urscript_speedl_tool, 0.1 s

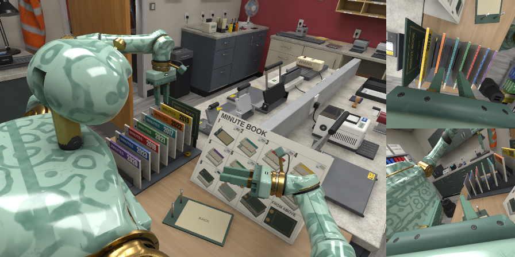R 132 478 572, -95 9 30, 31 27 91, 44. L -83 432 918, 4 100 -6, -62 -2 -78, 32. Base. Camera 715, 4 51 86, 100 -8 0

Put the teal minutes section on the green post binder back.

speedl(in_tool([-0.003, 0.009, 0.130, -0.10, 0.23, 0.16]), a=5) # right
rq_move(153) # right
speedl(in_tool([-0.020, 0.002, 0.142, 0.03, -0.11, 0.07]), a=5) # left
rq_move(181) # left
set_base([0.000, 0.000, 0.00])
